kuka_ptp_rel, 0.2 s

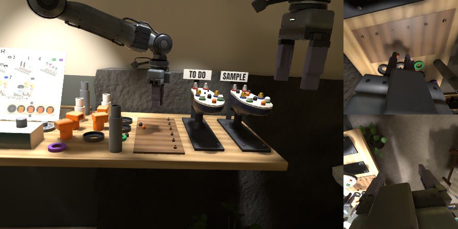R joints 20 -6 -16 82 0 -103 17, 525 -101 286, 0 0 -100, 0 -100 0, 94. L joints -20 -8 22 100 -4 -79 -39, 277 344 117, 0 0 -100, -35 -94 0, 23. Torso joints 710. Base. Camera 239 -600 345, 10 96 -27, 99 -8 6

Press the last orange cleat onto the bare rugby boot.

L: PTP_REL {A1 -1.16, A2 -1.33, A3 4.40, A4 -3.47, A5 -3.03, A6 5.03, A7 -2.54}
